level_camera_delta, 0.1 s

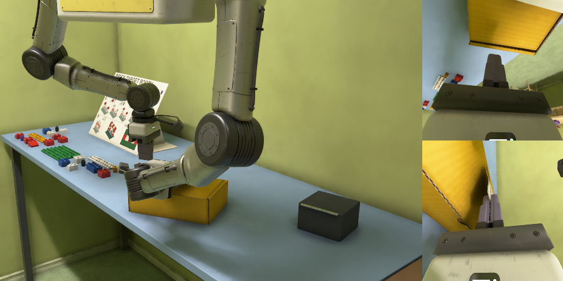R -104 445 1219, 33 23 91, 8 -97 22, 0. L -187 420 1328, 0 100 0, -35 0 -94, 0. Base. Camera 556, 0 27 96, 100 -1 0

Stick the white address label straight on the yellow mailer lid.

R501514497489499504499 L551509490500500500500 B500500500
